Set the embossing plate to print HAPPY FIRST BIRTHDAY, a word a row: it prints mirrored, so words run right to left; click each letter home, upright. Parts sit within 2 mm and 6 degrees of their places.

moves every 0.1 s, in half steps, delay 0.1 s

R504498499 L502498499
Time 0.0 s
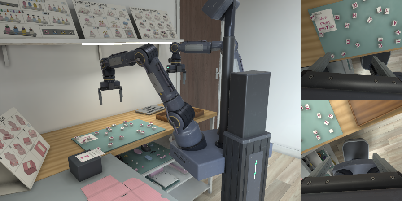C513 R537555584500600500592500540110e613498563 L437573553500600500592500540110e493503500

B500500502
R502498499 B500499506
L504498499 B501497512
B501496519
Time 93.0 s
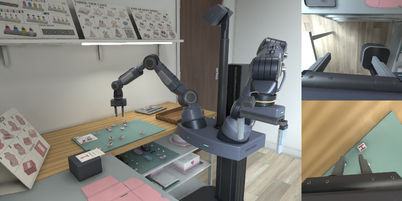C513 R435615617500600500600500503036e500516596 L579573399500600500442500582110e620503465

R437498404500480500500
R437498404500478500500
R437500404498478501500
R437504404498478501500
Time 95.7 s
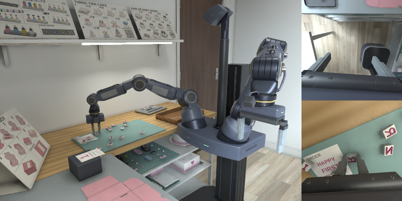C513 R404629571500600500592500539025e479547576 L579573399500600500442500582110e620503465

R500494500
R500476500
R504456505
R517438525501492502500
R534436547500482500500
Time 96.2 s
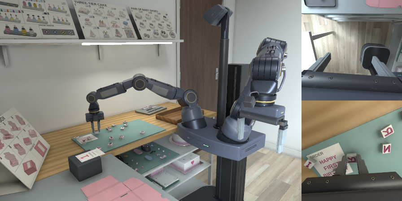C513 R404624571500600500592500539025e480545576 L579573399500600500442500582110e620503465

R550456570500470500500
R559484586500464500500
R564496595502460499500
R564498598502460499500
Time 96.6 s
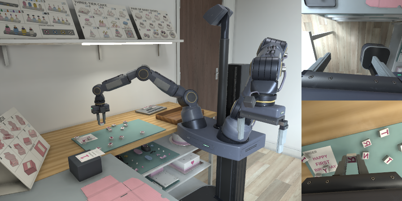C513 R415616587500600500581500559025e489527586 L579573399500600500442500582110e620503465

R563498593500462500500
R563498593500462500500
R564498595499460498500
R564500595500460497500
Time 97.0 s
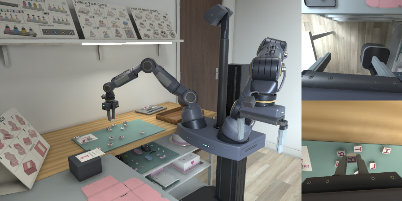C513 R428615607500600500561500579025e497519597 L579573399500600500442500582110e620503465

R564498595502462499500
R564498595500460500500
R562498592500460500500
R563498593500462500500
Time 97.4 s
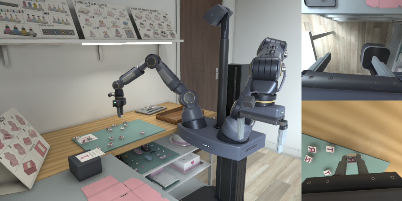C513 R439616624500600500539500592025e503515605 L579573399500600500442500582110e620503465

R565498596500462500500
R563498593500460500500
R564500595502460499500
R562498592502462499500
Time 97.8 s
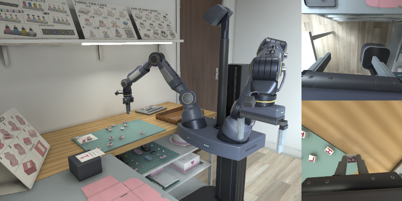C513 R454616646500600500508500600025e511513615 L579573399500600500442500582110e620503465

R563498593500462500500
R564498595501460502500
R564498595501460502500
R563498593500460500500
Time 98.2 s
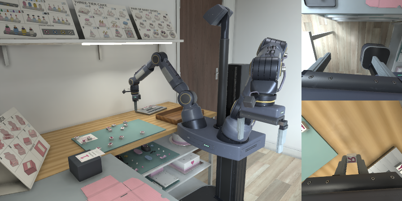C513 R467616665500600500480500598025e515513622 L579573399500600500442500582110e620503465

R564500595500460500500
R564500595502460499500
R565500592502460499500
R566504593500460500500
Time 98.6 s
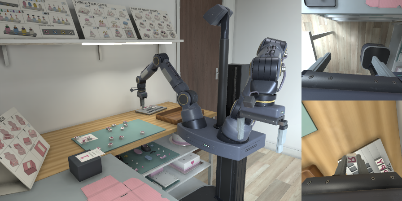C513 R478616682500600500457500590025e516516628 L579573399500600500442500582110e620503465

R562514592500460500500
R559524589501462502500
R548528569501468502500
R534522548501474502500
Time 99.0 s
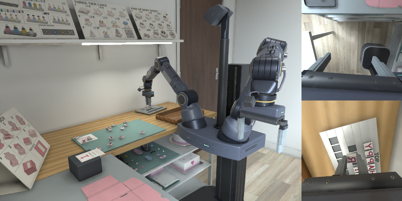C513 R492619703500600500431500572025e519525641 L579573399500600500442500582110e620503465

R516512523
R506504508502494499500
hold
R502498499500500500500
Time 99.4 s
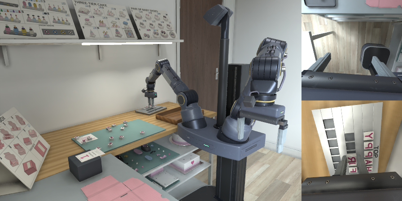C513 R495622708500600500425500566025e520527643 L579572399500600500442500582110e620503465

R502500499
R502508499
R502516499
R502518499
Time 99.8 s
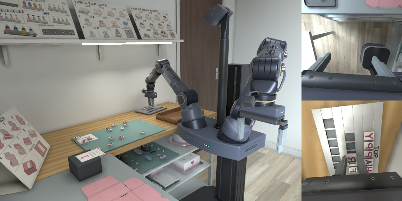C513 R495623708500600500425500566025e519527643 L579573399500600500442500582110e620503465

R502516499
R502514499
R503514500
R501508502
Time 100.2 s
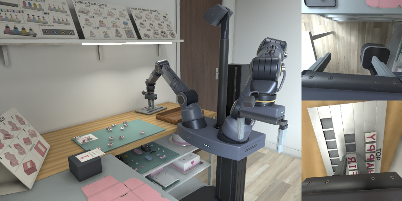C513 R495627708500600500425500566025e519529644 L579573399500600500442500582110e620503465

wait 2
R502500499
R502502499
R502508499
R502516499
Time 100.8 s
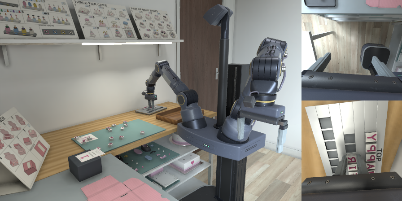C513 R495627708500600501425500566025e519529645 L579573399500600500442500582110e620503465

R502520499
R502524499
hold
R502520499
